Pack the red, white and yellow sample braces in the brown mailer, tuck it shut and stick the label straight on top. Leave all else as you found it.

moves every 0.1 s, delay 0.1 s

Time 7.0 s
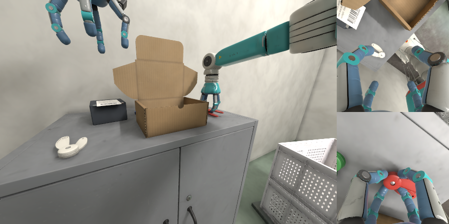C515 R546534384500600498521498402029t500479623i521500624m500521623r479500623e578472320 L462481316505600498592496538089t500551623i551500623m500449623r449500623e410447269 E483515

R502465482502464501500
R501465477502457501500t500508496i487500494m500487494r513500494
R498467474502453501500t500509496i485500494m500486494r515500494
R497471474502452501500t500510495i484500492m500484493r516500493
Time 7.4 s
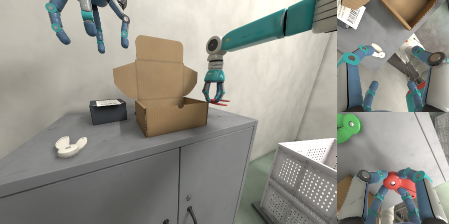C515 R546520377499600501566501425029t500479623i521500624m500521623r479500623e588463317 L462481316505600498592496538089t500551623i551500623m500449623r449500623e410447269 E483515

R494475476502452500500
R490479477502452499500
R485483479502452498500
R481485480501451497500e497492499
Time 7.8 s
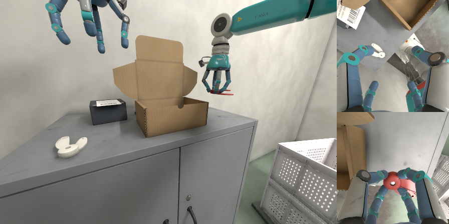C515 R544509367498600504599503487028t500479623i521500623m500521623r479500623e596458313 L462481316505600498592496538089t500551623i551500623m500449623r449500623e410447269 E483515

R475488481501452495500
R468490482500452495500
R462492483499453494500
R456493484498454494500
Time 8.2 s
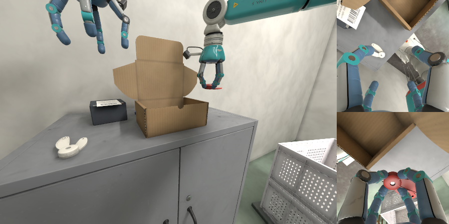C515 R533505359501600505582496557028t500479623i521500623m500521623r479500623e592455314 L462481316505600498592496538089t500551623i551500623m500449623r449500623e410447269 E483515

R455494486498457494500
R460496489498462494500
R471499492498471496500
R484503495499480498500
